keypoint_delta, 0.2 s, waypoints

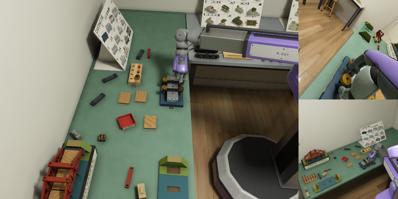R 191 896 939, -1 100 1, -3 1 -100, 31, tips 15 24 122, 24 71 123, 6 71 123, -8 31 79, -18 32 70. Base. Camera 975, 1 75 66, 100 -2 0

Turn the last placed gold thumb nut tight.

R497500500468500489542499505t500499500i500500500m501500500r500500498l500500501 B500500500
